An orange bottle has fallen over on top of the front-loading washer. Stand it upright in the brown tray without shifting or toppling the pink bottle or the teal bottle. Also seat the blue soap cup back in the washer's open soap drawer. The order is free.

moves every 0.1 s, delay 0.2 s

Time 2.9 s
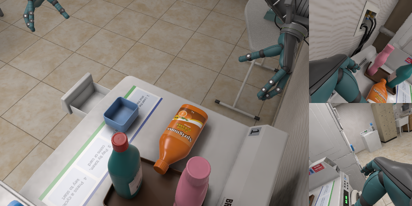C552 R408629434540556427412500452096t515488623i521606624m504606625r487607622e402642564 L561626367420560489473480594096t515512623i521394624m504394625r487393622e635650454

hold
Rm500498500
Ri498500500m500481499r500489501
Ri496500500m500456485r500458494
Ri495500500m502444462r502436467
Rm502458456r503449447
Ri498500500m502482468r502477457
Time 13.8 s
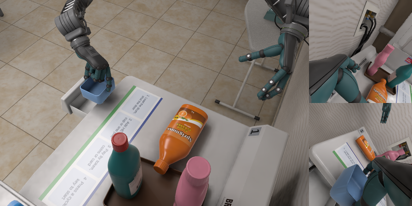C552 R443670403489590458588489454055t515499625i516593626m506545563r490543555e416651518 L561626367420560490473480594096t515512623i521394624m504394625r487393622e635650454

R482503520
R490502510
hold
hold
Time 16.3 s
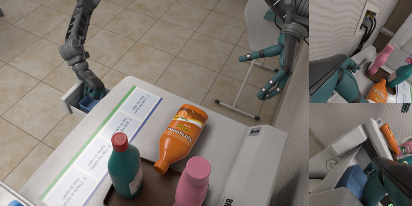C552 R435711411487590459587491452058t516497625i515595625m506545563r490543555e421662529 L561626367420560489473480594096t515512623i521394624m504394625r487393622e636650454

Rt500496500i500503501
Rt500492499i501509499m500499503r500499503
Rt500491498i501509498m500499507r500499505
Rt500492497i501508497m500498507r500499505
Ri500503499m500500506r500499505
R498500500t499493498i499500500m500500505r500499505
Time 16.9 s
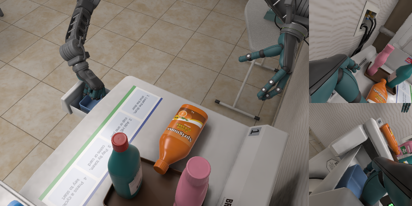C552 R435711411487590459587491452068t516491624i516605624m506544568r490542559e421662529 L561626367420560489473480594096t515512623i521394624m504394625r487393622e636650454

Rt499494498r500499504
Rt499494498r500499503
Rm500500501
hold
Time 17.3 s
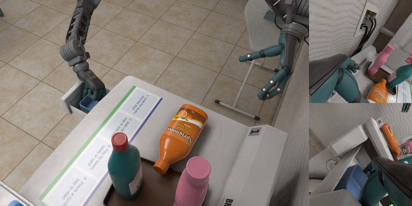C552 R435711411487590459587491452070t516490623i515606624m506543574r490540566e421662529 L561626367420560489473480594096t515512623i521394624m504394625r487393622e636650454

Rt499494498
Rt499495498
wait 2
Rt501495498
Rt501496498
hold
R497499501t501495499
Rt501495499
Rt499496499
Rt499497499
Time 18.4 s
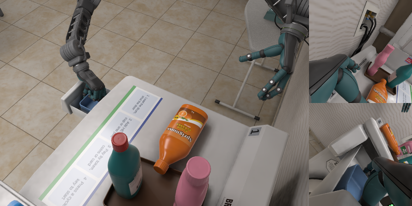C552 R435711411487590459587491452067t517492623i515606624m506543574r490540566e421662529 L561626367420560489473480594096t515512623i521394624m504394625r487393622e635650454

Rt499497499
Rt499497499
Rt499498499
Rt499499499
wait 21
Rt500496499
R498494500
R499484500
R498471500t499500500i500496501
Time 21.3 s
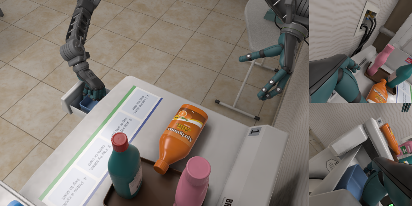C552 R435711411486590459587492452064t516496623i515606624m506543574r490540566e421662529 L561626367420560489473480594096t515512623i521394624m504394625r487393622e636650454

R497459501
R497451501t499500502i500497501
R498446500t499498501
R498445502
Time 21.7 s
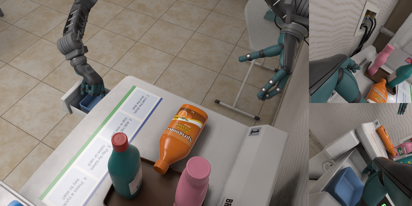C552 R434698412486590459587492452063t516495623i515602625m506543574r490540566e417658530 L561626367420560490473480594096t515512623i521394624m504394625r487393622e635650454

R498445503t500499500
R494448510
R491453521501500499500
R487460531
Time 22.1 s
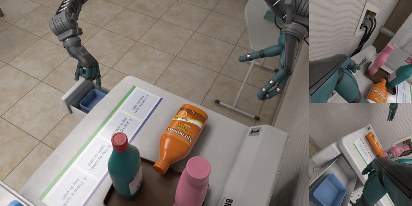C552 R433674413486590459587492452066t515492624i515602625m506543574r490540566e411652529 L561626367420560489473480594096t515512623i521394624m504394625r487393622e635650454

R486468536
R487476533
R490484526
R494490516
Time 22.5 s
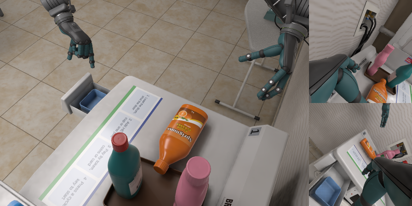C552 R428661425486591460587492452066t515492624i515602625m506543574r490540566e405647539 L561626367420560490473480594096t515512623i521394624m504394625r487393622e635650454

R497496507
hold
hold
hold
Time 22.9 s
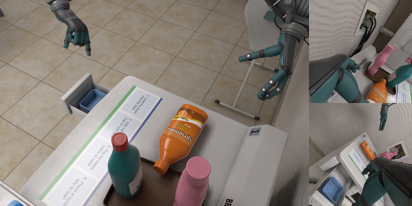C552 R426657431487591460587491452066t515492624i515602625m506543574r490540566e403645543 L561626367420560489473480594096t515512623i521394624m504394625r487393622e635650454

Lt500503499i500496498m500498499
Lt500511495i500488494m500491495r500495498
Lt500518489i500482489m500488492r500489494
Lt504521485i500478484m500481486r500480487
Lt500514488m500487490r500485488
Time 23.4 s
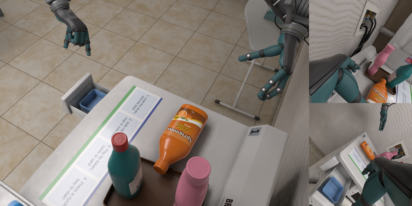C552 R426657431487591460587491452066t515492624i515602625m506543574r490540566e403645543 L561626367420560489473480594096t515519620i521390622m504389622r487391621e636650454

Lt500507493m500490492
Lt497502497m500494496r500494494
Lt499501499i500499498r500495496
L500500500500501500500t499497504i500507506m500506506r500505505
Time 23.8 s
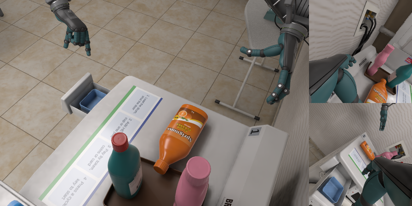C552 R426657431487591460587491452066t515492624i515602625m506543574r490540566e403645543 L561626367420560489473480594096t516536607i521371608m504372610r487374608e636650454

L498501499500504499500t500488510i500512510m500513510r500511509
L495503497500508498500i500512509m500513510r500512510
L491504495499513497500t500489507i500506504m500506504r500506504
L489506493499517496500i500505503m500505503r500505503
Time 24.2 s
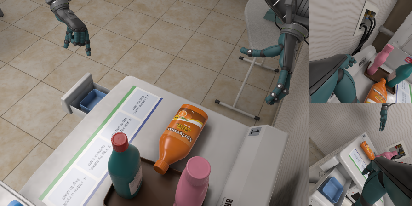C552 R426657431487591460587491452066t515492624i515602625m506543574r490540566e403645543 L561626367421560492476481595096t515529613i521379615m504379616r487378612e636649453

L488506493499519496500t500496502
L488506493499520496500t500501500m500503501
L487506493499520496500t500506496
L487506493499520496500t500501500i500501501
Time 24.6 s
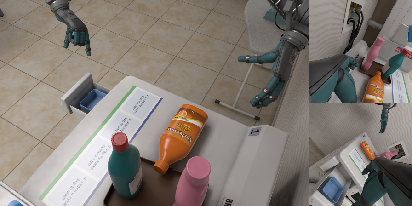C552 R426657431487591460587491452066t515492624i515602625m506543574r490540566e403645543 L556629364425565513502483598096t515521618i521386619m504386621r487385617e636644447

L487506493499519495500t500493503i500504502m500502501
L487507494499519495500t501481506i500509503m500505501
L486507494498520496500t500499500i500499499m500499500
L486507494497520497500t500498500i500501500m500500501
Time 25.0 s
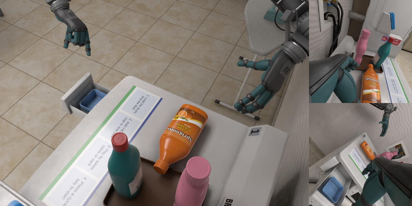C552 R426657431487591460587491452066t515492624i515602625m506543574r490540566e403645543 L552632363435570530525483595096t515520619i521388620m504387621r487385617e634636438

L486506494496519497500t500509497i500495498m500497499
L486507495496519496500t500499500i500500501m500501500
L486507495495519497500t500504499i500497500m500498500
L486507495494519497500
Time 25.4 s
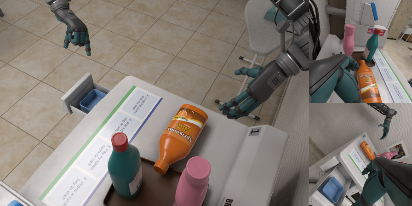C552 R426657431487591460587492452066t515492624i515602625m506543574r490540566e403645543 L547634361448574543549485586096t515518619i521388620m504387621r487385617e627634429

L486506496494519498500i500499499
L486506496493519498500
L487506496492519499500
L487506496492518499500
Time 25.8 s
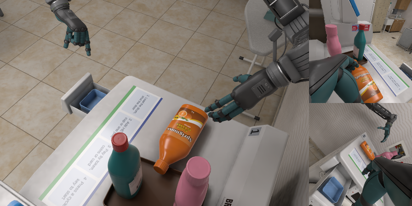C552 R426657431487591460587492452066t515492624i515602625m506543574r490540566e403645543 L542637359464580549570489570096t515520619i521387620m504385621r487385617e617634422

L488506496491518499500
L488506497490518500500
L488506497490518501500
L489506498490517501500
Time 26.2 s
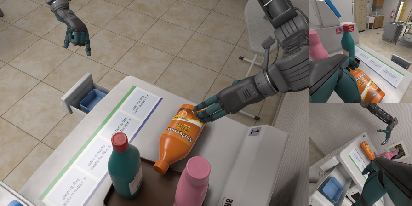C552 R426657431487591460587491452066t515492624i515602625m506543574r490540566e403645543 L538640357478586546586495550096t515520619i521387619m504385621r487385617e608634418

L489506498489517501500
L489505498489517502500
L489505497489517502500
L489505497489517503500
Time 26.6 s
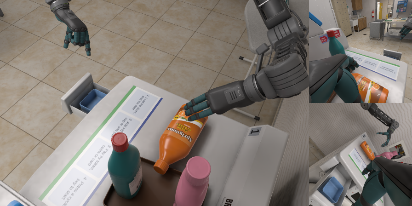C552 R426657431487591460587491452066t515492624i515602625m506543574r490540566e403645543 L533642356487592537596503528096t515520619i521387619m504385621r487385617e602634415

L490506498489517503500
L490506499489516502500
L490506498489516502500
L490506498489517502500
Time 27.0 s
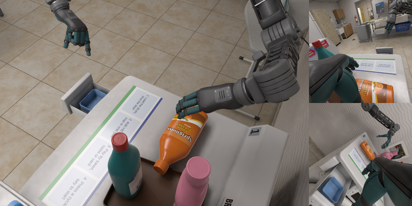C552 R426657431487591460587491452066t515492624i515602625m506543574r490540566e403645543 L529645354491597524600509500096t515520619i521387619m504385621r487385617e596633413

L490508497489517502500
L489512498489517501500
L487517497490517500500
L486521497491517499500
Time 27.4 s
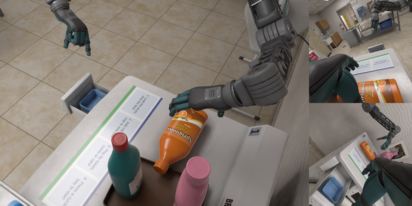C552 R426657431487591460587491452066t515492624i515602625m506543574r490540566e403645543 L525648353493599512597510478096t515520619i521387619m504385621r487385617e591632412

L486525496491516499500
L486527497492515498500
L489525497493512498500
L491518498495509498500
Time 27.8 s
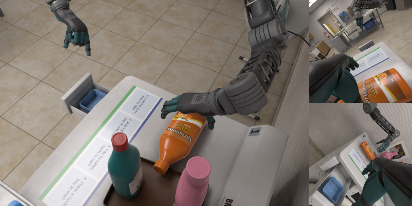C552 R426657431487591460587491452066t515492624i515602625m506543574r490540566e403645543 L520657351495600501589505455096t515520619i521387619m504385621r487385617e584632411

L495510499
hold
hold
hold
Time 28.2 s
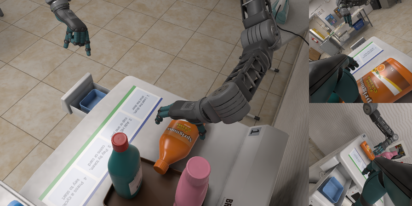C552 R426657431487591460587491452066t515492624i515602625m506543574r490540566e403645543 L517663350497600496584500446096t515520619i521387619m504385621r487385617e581632411

L500510501
L500520503500501500500
L500528504
L499529502
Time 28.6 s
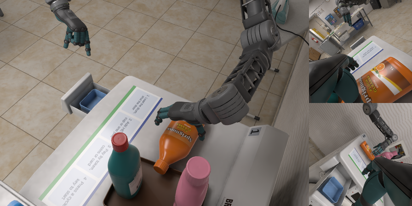C552 R426657431487591460587491452066t515492624i515602625m506543574r490540566e403645543 L517667351497600496584500445096t515520619i521387619m504385621r487385617e581634411

L499526501
L500521501
L500512500
hold
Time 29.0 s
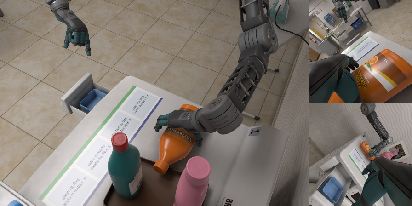C552 R426657431487591460587491452066t515492624i515602625m506543574r490540566e403645543 L516677351497600496584500445096t515520619i521387619m504385621r487385617e580637413

hold
Lt500495503i500504503m500507503r500504503
Lt500494503
Lt500494503i500505503m500506503r500505503
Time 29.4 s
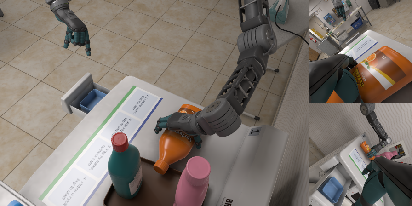C552 R426657431487591460587491452066t515492624i515602625m506543574r490540566e403645543 L516678351497600496584500445096t515518620i521388621m504389623r487387618e580638413

Lt500495502i500507503m500505502r500506503
Lt500499501i500506503m500505501r500506502
Lt500502499m500505501r500505501
Li500499500m500505500r500506500
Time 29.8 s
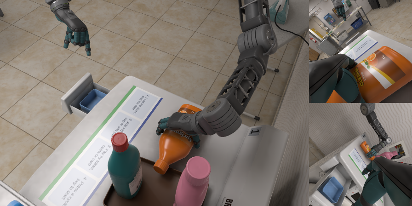C552 R426657431487591460587491452066t515492624i515602625m506543574r490540566e403645543 L516678351497600496584500445096t515516622i521392623m504396625r488394621e580638413

Lm500505500r500505500
L501501500m500505500r500505500
Lm500505500r500506500
Lm500501500
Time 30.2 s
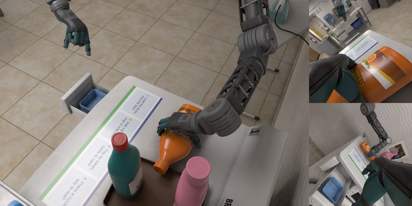C552 R426657431487591460587491452066t515492624i515602625m506543574r490540566e403645543 L516678351497600496584500445096t515520620i521391623m504401625r488400621e580638413

Lt501479507i500509503m500503500r500502500
Lt501467508i500516504m500506500r500503501
Lt501457508i499521505m500510500r500505501
Lt501461506i499522505m500511500r500507501
Lt500465505i499520505m500511500
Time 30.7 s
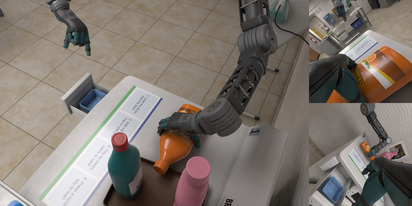C552 R426657431487591460587491452066t515492624i515602625m506543574r490540566e403645543 L516678351497600496584500445096t515512623i521393624m504402625r487402622e580637413

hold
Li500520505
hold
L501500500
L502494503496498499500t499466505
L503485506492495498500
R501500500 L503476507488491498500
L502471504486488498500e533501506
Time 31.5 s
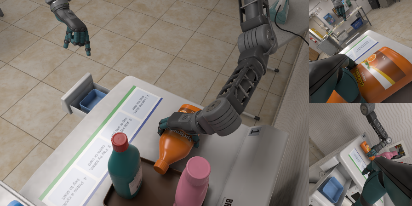C552 R426657431487591460587491452066t515492624i515602625m506543574r490540566e403645543 L517677352500600491585496448096t515513623i521394624m504403625r487402622e584639414

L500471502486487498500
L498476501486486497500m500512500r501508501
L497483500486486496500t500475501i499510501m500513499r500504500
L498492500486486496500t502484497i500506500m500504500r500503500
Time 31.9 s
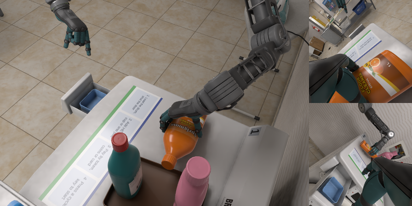C552 R426657431487591460587491452066t515492624i515602625m506543574r490540566e403645543 L518666353507596472593484466057t514485628i521413629m504412625r488408622e596639416

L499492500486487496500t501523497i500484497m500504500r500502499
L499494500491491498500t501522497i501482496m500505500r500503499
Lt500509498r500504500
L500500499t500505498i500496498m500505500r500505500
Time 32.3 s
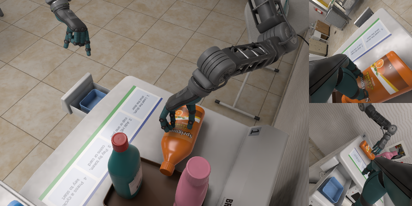C552 R426657431487591460587491452066t515492624i515602625m506543574r490540566e403645543 L517663353517589458596475485056t515485627i521411629m504417625r488411622e600639417

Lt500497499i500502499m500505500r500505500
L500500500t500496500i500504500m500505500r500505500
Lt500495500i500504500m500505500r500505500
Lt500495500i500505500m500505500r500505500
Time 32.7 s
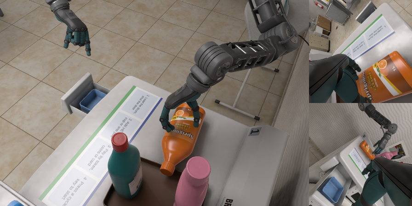C552 R426657431487591460587491452066t515492624i515602625m506543574r490540566e403645543 L517662352517589458596475487061t515491624i521405625m504425625r488418622e600640417

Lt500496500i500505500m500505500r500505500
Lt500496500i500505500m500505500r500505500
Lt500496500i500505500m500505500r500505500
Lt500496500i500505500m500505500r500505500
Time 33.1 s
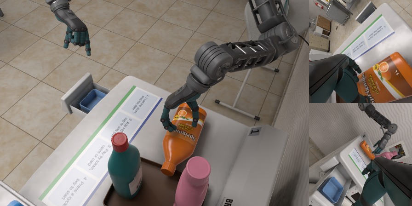C552 R426657431487591460587491452066t515492624i515602625m506543574r490540566e403645543 L517662352517589458596475487051t515486624i521410625m504431625r488423622e600640417

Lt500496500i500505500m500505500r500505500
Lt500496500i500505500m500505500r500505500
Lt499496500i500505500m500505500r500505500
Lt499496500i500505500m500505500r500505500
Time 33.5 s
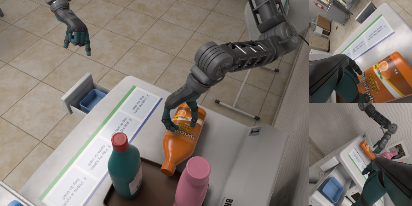C552 R426657431487591460587491452066t515492624i515602625m506543574r490540566e403645543 L517662352517589458596475487040t516481624i521416625m504437625r488429622e600640417

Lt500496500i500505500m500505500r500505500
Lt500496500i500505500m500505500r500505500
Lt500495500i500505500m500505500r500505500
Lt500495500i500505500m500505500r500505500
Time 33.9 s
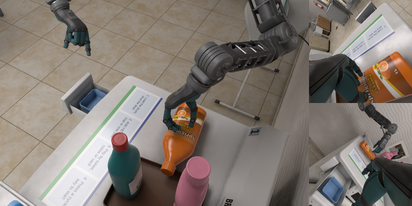C552 R426657431487591460587491452066t515492624i515602625m506543574r490540566e403645543 L517662352517589458596475487028t515476624i521423625m504444625r488436622e600640417

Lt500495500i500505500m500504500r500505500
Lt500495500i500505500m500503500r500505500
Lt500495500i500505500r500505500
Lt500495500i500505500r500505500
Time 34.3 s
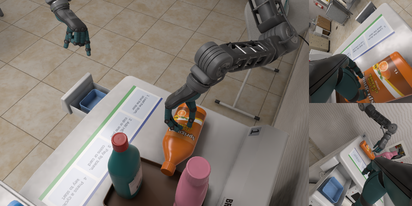C552 R426657431487591460587491452066t515492624i515602625m506543574r490540566e403645543 L517662352517589458596475487018t515471624i521428625m504449625r488442622e600640417

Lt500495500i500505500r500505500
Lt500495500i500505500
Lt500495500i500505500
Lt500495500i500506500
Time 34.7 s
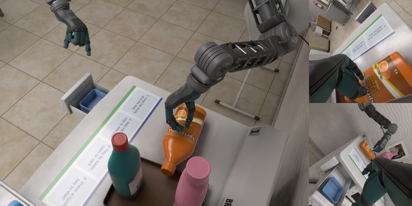C552 R426657431487591460587491452066t515492624i515602625m506543574r490540566e403645543 L517662352517589458596475487008t515465624i521435626m504450625r488448622e600640417

Lt500501500i500503500m500493500r500493500
L500500500502501501500t500517500i500489500m500481500r500482501
L501499499506503502500t500528500i500482500m500469501r500469500
L501498497510506503500t500537500i500471501m500468501r500466500
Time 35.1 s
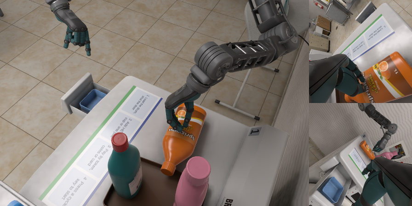C552 R426657431487591460587491452066t515492624i515602625m506543574r490540566e403645543 L517662353517589458596475486004t515462625i521440626m504446625r488445622e600640417

L501497497513508504500t500536498i500463498m500460499r500465499
L501497497515509505500t500534493i500466493m500467495r500473497
L501498497516510505500t500521494i500478493r500483497
L501499496515509505500t500511495i500490495m500489495r500487495
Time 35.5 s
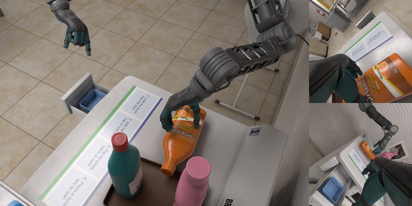C552 R426657431487591460587491452066t515492624i515602625m506543574r490540566e403645543 L517662352510595470595482475087t515504624i521401626m504402626r488403623e595638415

L500500497514509505500r500491497
L501503498512507504500m500498499
L501506498509505502500r500498499
L500505499505503501500
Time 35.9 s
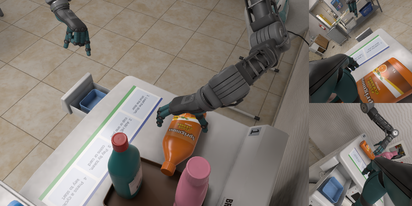C552 R426657431487591460587491452066t515492624i515602625m506543574r490540566e403645543 L518662352500600490591496460096t515520619i521387620m504386621r488386618e588635413

hold
hold
hold
L501511500499500500500
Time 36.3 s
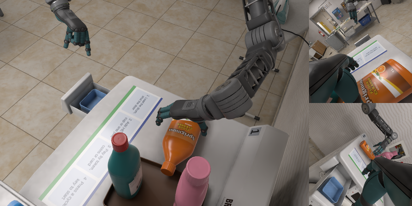C552 R426657431487591460587491452066t515492624i515602625m506543574r490540566e403645543 L517663351498600497590500456096t515520619i521386620m504386621r488385617e585634412

L502522500
L502530501499500500500
L500531501
L500528500
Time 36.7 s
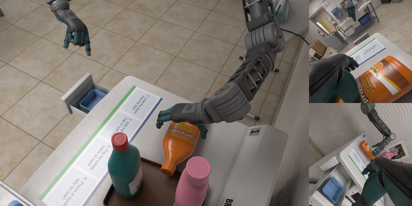C552 R426657431487591460587491452066t515492624i515602625m506543574r490540566e403645543 L518670351498600496590500456096t515520619i521386620m504386621r488385617e586637413

L500522500
L500512500
hold
hold
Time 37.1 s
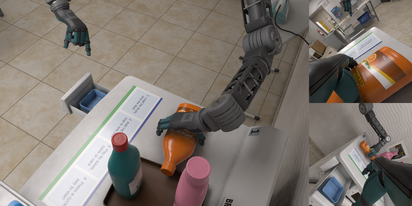C552 R426657431487591460587491452066t515492624i515602625m506543574r490540566e403645543 L518679351498600495590500456096t515520619i521386620m504386621r488385617e585640415

Lt500495503i500505503m500505503r500504503
hold
Li500505503m500505503r500505503
Lt500496502i500505502m500505502r500506502
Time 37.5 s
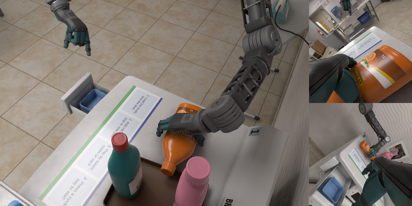C552 R426657431487591460587491452066t515492624i515602625m506543574r490540566e403645543 L518679351498600495590500456096t515516621i521390622m504390623r488389620e585640415

Lt500501500i500505503m500505502r500506502
Lt500502499m500504501
Li500498500m500504501r500506501
Lm500505500r500505500
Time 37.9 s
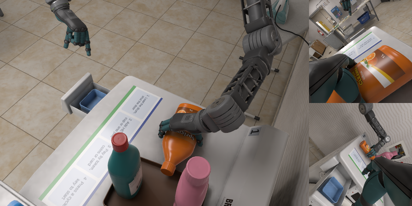C552 R426657431487591460587491452066t515492624i515602625m506543574r490540566e403645543 L518679351498600495590500456096t515517621i521394624m504395625r488395622e585640415

Lm500505500r500504500
Lm500505500r500504500
Lm500505500r500505500
Lm500505500
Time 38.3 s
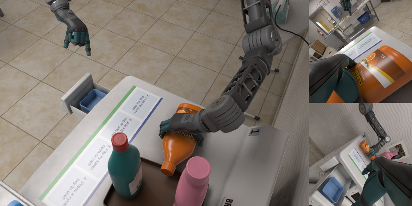C552 R426657431487591460587491452066t515492624i515602625m506543574r490540566e403645543 L518679351498600495590500456096t515517620i521391623m504401625r488400622e585640415

Lm500505500r500499500
Lt500493502i500506502m500501500r500501500
Lt500481505i500512504m500505501r500503500
Lt500469505i500518505m500508500
